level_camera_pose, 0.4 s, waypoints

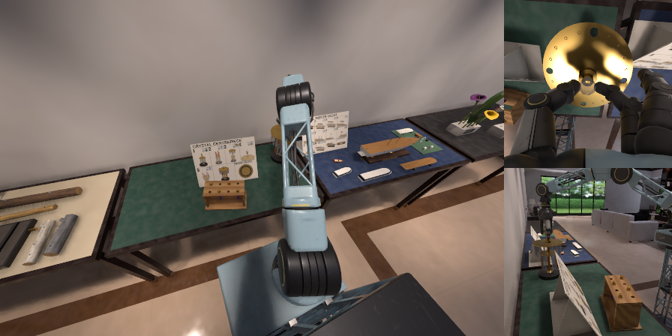R 235 661 991, 0 100 -1, 96 1 27, 23, tips 0 -25 175, 30 94 176, 0 21 177, -30 96 176. Base. Head -22 48. Camera 964, 0 74 67, 100 0 0
R559665498500600499596501527023t500500500i500500500m500500500r500500500 B500500500 E500500

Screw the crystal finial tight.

R558666498500600499591500458008t500519493m500476489
